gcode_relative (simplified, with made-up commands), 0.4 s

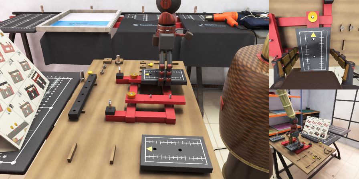R 425 -55 77, 1 0 -100, 16 -99 0, 120. Camera 370 729 461, 18 -85 -50, -98 -21 -1

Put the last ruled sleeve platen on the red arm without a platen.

G91 G1 X-0.2 Y5.5 Z24.9 A0.0 B0.0 C0.0 S126.5
